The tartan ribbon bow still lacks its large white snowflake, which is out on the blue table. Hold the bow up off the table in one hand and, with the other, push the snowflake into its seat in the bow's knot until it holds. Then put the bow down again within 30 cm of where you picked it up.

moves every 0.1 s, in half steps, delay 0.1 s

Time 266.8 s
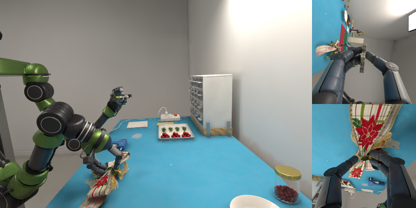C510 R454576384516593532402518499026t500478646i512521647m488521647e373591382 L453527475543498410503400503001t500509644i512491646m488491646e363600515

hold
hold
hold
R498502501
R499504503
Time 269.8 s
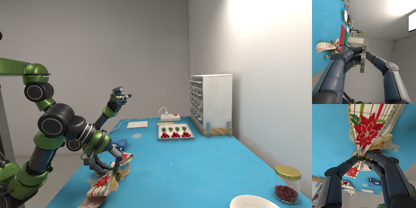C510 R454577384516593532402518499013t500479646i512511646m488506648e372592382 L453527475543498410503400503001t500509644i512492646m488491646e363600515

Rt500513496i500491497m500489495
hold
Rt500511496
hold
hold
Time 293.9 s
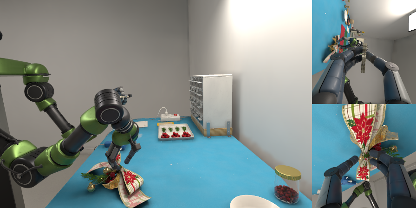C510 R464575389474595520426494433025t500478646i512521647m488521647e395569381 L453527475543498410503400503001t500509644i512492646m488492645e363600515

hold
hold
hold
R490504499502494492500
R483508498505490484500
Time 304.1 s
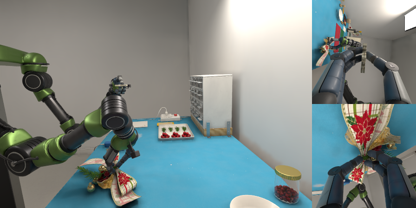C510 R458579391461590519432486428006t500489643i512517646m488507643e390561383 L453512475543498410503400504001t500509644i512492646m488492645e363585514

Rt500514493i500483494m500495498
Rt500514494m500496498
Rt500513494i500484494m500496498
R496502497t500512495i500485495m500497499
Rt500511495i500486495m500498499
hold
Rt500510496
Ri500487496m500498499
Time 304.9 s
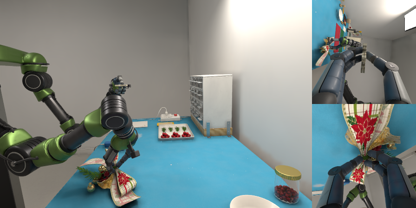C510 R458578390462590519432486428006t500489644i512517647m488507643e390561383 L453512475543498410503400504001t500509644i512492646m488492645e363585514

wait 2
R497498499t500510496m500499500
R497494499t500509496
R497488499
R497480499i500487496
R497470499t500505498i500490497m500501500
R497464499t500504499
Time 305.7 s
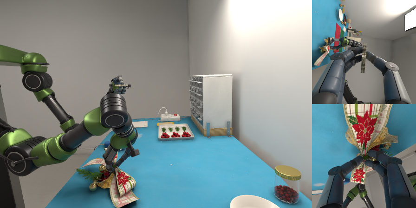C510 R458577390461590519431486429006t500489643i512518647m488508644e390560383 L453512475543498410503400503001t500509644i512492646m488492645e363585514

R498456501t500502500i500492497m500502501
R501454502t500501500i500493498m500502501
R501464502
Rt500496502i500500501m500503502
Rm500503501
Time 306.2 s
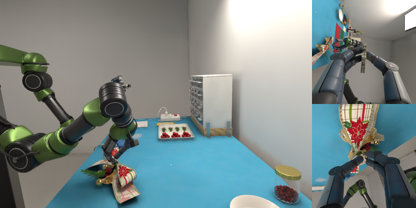C510 R458569390461590519431486429004t500490644i512512646m488511645e393557382 L453512475543498410503400503001t500509644i512492646m488492645e363585514

hold
hold
Rt500499500
R496498502501500493500t500493500i500507500m500507500
R496500505504500482500t500493500
R494502506507500471500
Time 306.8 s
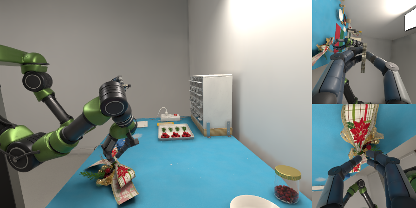C510 R458569390462590520431486429012t500485645i512514647m488514646e393557382 L453512475543498410503400503001t500509644i512492646m488492645e363585514

R492502507509500466500
R492502507509500463500
R490502507509500463500
R490504507509500463500
R492506507509500466500
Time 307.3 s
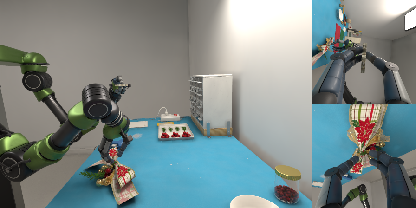C510 R458569392483595524431506428024t500479646i512520647m488520646e386565382 L453512475543498410503400503001t500509644i512492646m488492645e363585514

R492506507508500468500
R495510507506500474500
R495512507506500481500
R497518506502500487500
R497516504
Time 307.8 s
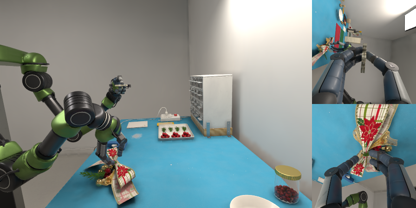C510 R457571393503596529434524429024t500479646i512520647m488520646e377573382 L453512475543498410503400503001t500509644i512492646m488492645e363585514

R499510503501500497500
R498504501
hold
hold
hold
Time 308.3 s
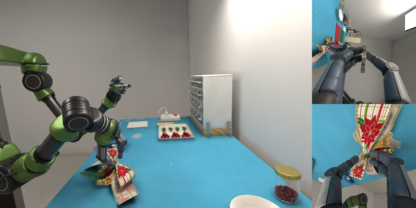C510 R457573394506595530434526429024t500479646i512520647m488520646e375575383 L453512475543498410503400503001t500509644i512492646m488492645e363585514

R497502499
R496506497
R496510497
R497510499
R498510501
R499510503
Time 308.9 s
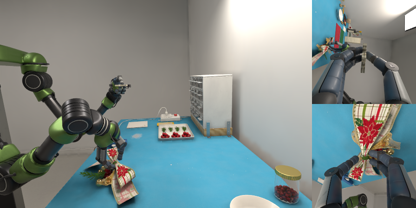C510 R457575393505595530434526429023t500479646i512520647m488520646e374575383 L453512475543498410503400503001t500509644i512492646m488492645e363585514

R499510503
R499510503m500501501
hold
hold
hold
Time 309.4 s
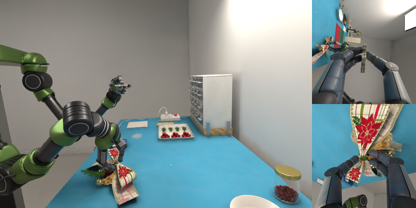C510 R457577394505595530434526429023t500479646i512520647m488519647e373576383 L453512475543498410503400503001t500509644i512492646m488492645e363585514

hold
hold
hold
R503500501497506504500
R504502500494510506500m500501501
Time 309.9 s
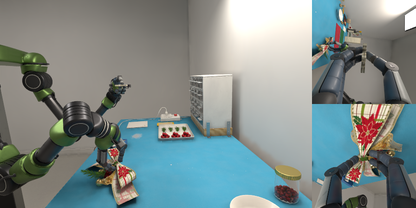C510 R457577394505595530434526429023t500479646i512520647m488520647e373576383 L453512475543498410503400503001t500509644i512492646m488492645e363585514

R504502500494510506500
R501500502
Rm500501500
hold
hold
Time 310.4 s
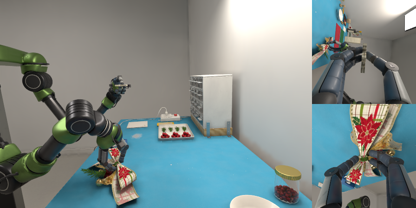C510 R458577394504596527430522432023t500479646i512520647m488520647e374576384 L453512475543498410503400503001t500509644i512492646m488492645e363585514

hold
hold
hold
hold
Rt500505500i500495500m500494500
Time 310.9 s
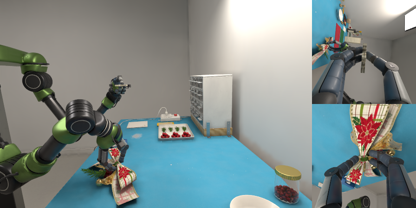C510 R458577394504596527430522432024t500479646i512520647m488520647e374576384 L453512475543498410503400503001t500509644i512492646m488492645e363585514

hold
Rt500505500i500495500m500494500
Rt500501500m500497500
Rt500509497i500493498m500492497
Rt500520491i500485494m500484493
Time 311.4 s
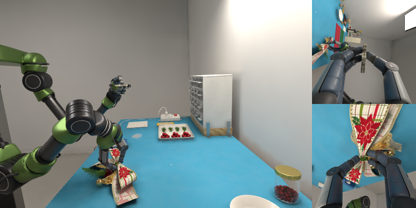C510 R458577394504596527430522432017t500482646i512516647m488516648e374576384 L453512475543498410503400503001t500509644i512492646m488492645e363585514

Rt500530484i500478490m500476489
Ri500479490
Rt500527485i500478490m500476489
Rt500526485i500477489
Rt500526485
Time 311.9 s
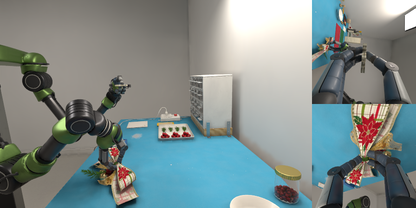C510 R458577394504596527430522432008t500488643i512513646m488514646e374576384 L453512475543498410503400503001t500509644i512492646m488492645e363585514

hold
hold
hold
hold
hold
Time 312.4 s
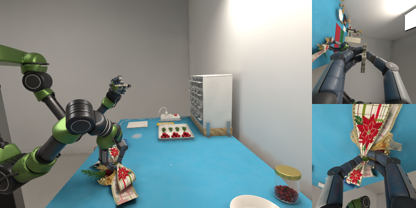C510 R458577394504596527430522432008t500488643i512513646m488513646e374576384 L453512475543498410503400503001t500509644i512492646m488492645e363585514

hold
hold
hold
hold
hold
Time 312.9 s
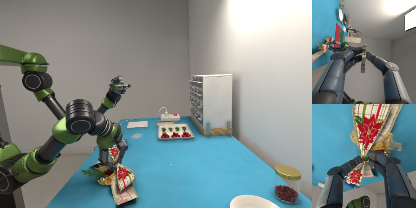C510 R458577394504596527430521432008t500488643i512514646m488513646e374576384 L453512475543498410503400503001t500509644i512492646m488492645e363585514

hold
hold
hold
hold
hold
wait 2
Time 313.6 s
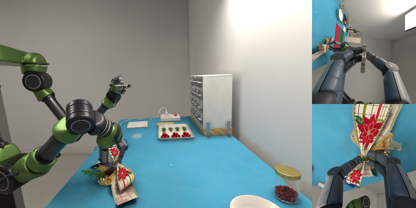C510 R458577394504596527430521432007t500488643i512514646m488512646e374576384 L453512475543498410503400503001t500509644i512492646m488492645e363585514

hold
hold
hold
hold
hold
hold
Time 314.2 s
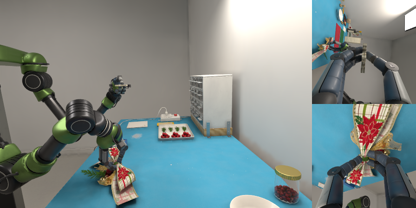C510 R458577394504596527430521432007t500488643i512514646m488512646e374576384 L453512475543498410503400503001t500509644i512492646m488492645e363585514

hold
hold
hold
hold
hold
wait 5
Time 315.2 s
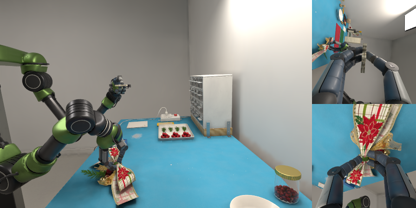C510 R458577394504596527430521432007t500488643i512514646m488512646e374576384 L453512475543498410503400503001t500509644i512492646m488492645e363585514

hold
hold
hold
hold
hold
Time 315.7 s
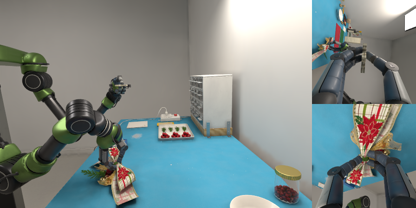C510 R458577394504596527430521432007t500488643i512514646m488512646e374576384 L453512475543498410503400503001t500509644i512492646m488492645e363585514

hold
hold
hold
hold
hold
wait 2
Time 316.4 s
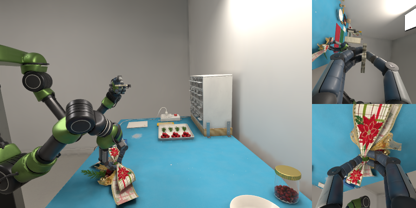C510 R458577394504596527430521432007t500488643i512514646m488512646e374576384 L453512475543498410503400503001t500509644i512492646m488492645e363585514

hold
hold
hold
hold
hold
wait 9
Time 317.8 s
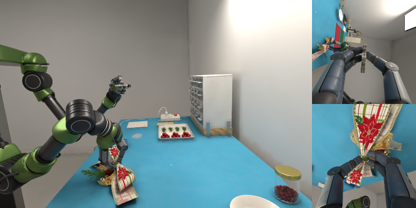C510 R458577394504596527430521432007t500488643i512514646m488512646e374576384 L453512475543498410503400503001t500509644i512492646m488492645e363585514

R500496500
R500492500
R500484500
R498478501
R497470499
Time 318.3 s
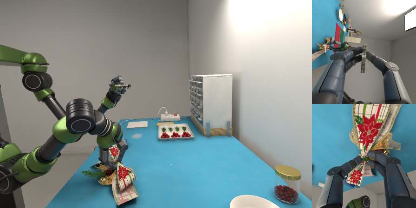C510 R458577394504596527430521432007t500489643i512514646m488512646e375575384 L453512475543498410503400503001t500509644i512492646m488492645e363585514

R497464499
R497458499
R498454501
R498452501
R498454501
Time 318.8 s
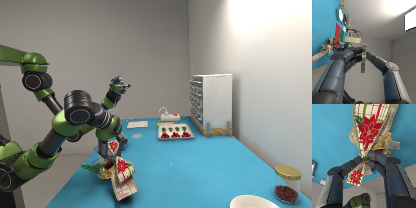C510 R458569393504596527430522432007t500489643i512514646m488512646e378573383 L453512475543498410503400503001t500509644i512492646m488492645e363585514

R498466501
hold
hold
R497496499
hold
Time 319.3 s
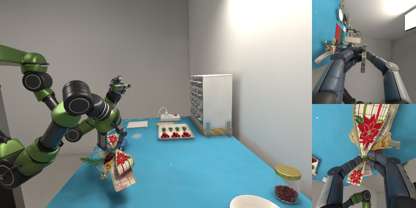C510 R458564394504596527430522432007t500489643i512514646m488512646e381570382 L453512475543498410503400503001t500509644i512492646m488492645e363585514

hold
hold
hold
hold
hold
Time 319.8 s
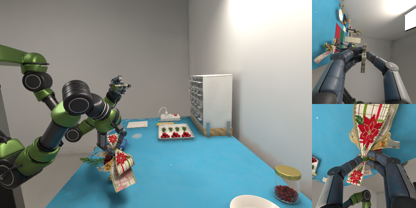C510 R458563393504596527430522432006t500489643i512514646m488511646e381570382 L453512475543498410503400503001t500509644i512492646m488492645e363585514

hold
Rt500524487i500477489
hold
hold
hold
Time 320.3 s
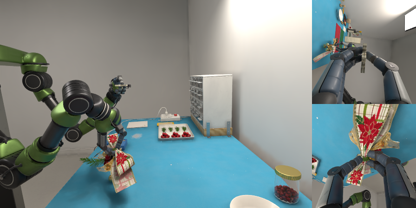C510 R458563393504596527430522432006t500489643i512514646m488511646e381570382 L453512475543498410503400503001t500509644i512492646m488492645e363585514

hold
hold
hold
hold
hold
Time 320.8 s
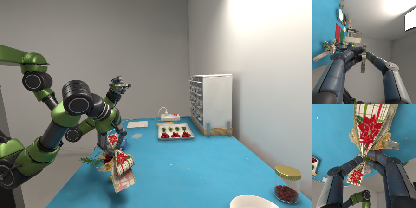C510 R458563393504596527430522432006t500489643i512514646m488511646e381570382 L453512475543498410503400503001t500509644i512492646m488492645e363585514

hold
hold
hold
Rt500523487i500478489m500481490
hold
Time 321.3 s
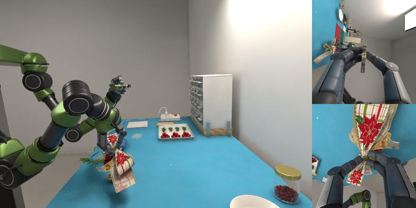C510 R458563393504596527430522432006t500489643i512514646m488510646e381570382 L453512475543498410503400503001t500509644i512492646m488492645e363585514

hold
hold
hold
hold
hold
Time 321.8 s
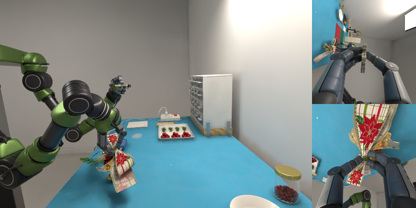C510 R458563393504596527430522432006t500489642i512514646m488510645e381570382 L453512475543498410503400503001t500509644i512492646m488492645e363585514

hold
hold
hold
hold
hold
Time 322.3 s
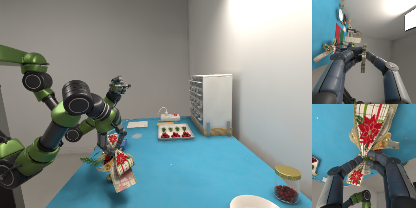C510 R458563393504596527430522432006t500489642i512514646m488510645e381570382 L453512475543498410503400503001t500509644i512492646m488492645e363585514

hold
hold
hold
hold
hold
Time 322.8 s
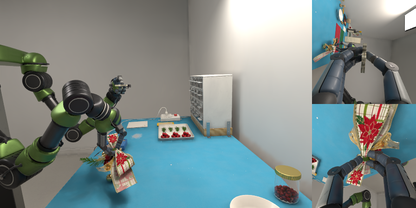C510 R458563393504596527430522432005t500490642i512514646m488510645e381570382 L453512475543498410503400503001t500509644i512492646m488492645e363585514

hold
hold
hold
hold
hold
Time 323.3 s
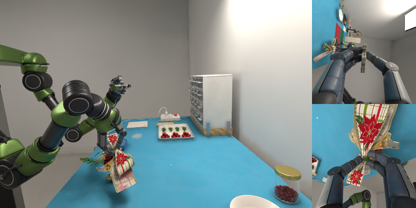C510 R458563393504596527430522432005t500490642i512514646m488510645e381570382 L453512475543498410503400503001t500509644i512492646m488492645e363585514

hold
hold
hold
hold
hold
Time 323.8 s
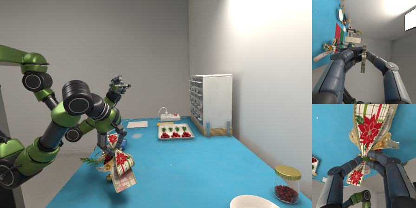C510 R458563393504596527430522432005t500490642i512514646m488510645e381570382 L453512475543498410503400503001t500509644i512492646m488492645e363585514

hold
hold
hold
hold
hold
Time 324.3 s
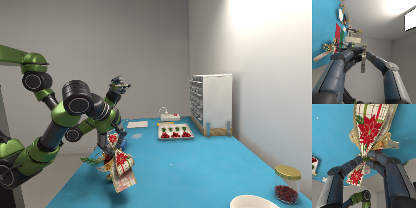C510 R458563393504596527430522432005t500490642i512514646m488510645e381570382 L453512475543498410503400503001t500509644i512492646m488492645e363585514

hold
hold
hold
hold
Rt500524487i500477489m500481491
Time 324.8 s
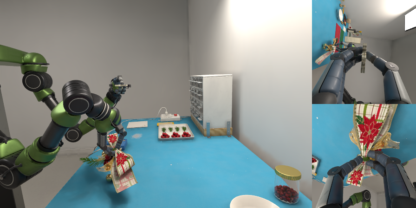C510 R458563393504596527430522432005t500490642i512514646m488510645e381570382 L453512475543498410503400503001t500509644i512492646m488492645e363585514

R498498501
R499490507501494493500
R501478515500484484500
R505468522502474474500
R505460527502470470500
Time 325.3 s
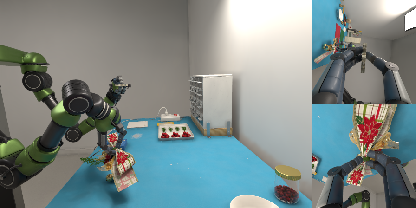C510 R458562394506596527433524430005t500490642i512514646m488510645e381570382 L453512475543498410503400503001t500509644i512492646m488492645e363585514

R505458527502470467500
R505456529502470467500
R505456529502470467500t500523488m500482491
R505456529502470467500
R503456530501470465500
